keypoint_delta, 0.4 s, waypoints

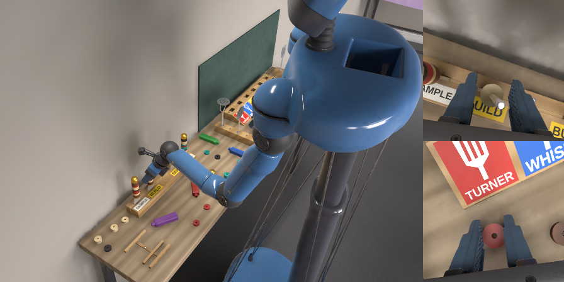R 269 1277 1689, -32 87 38, 75 0 66, 28. L -237 1185 1175, -46 86 20, 40 0 92, 42. Base. Camera 1296, 2 64 77, 100 -3 0

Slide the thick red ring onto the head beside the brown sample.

R493415491514496520470496485 L544467439487491506491494504 B500500500
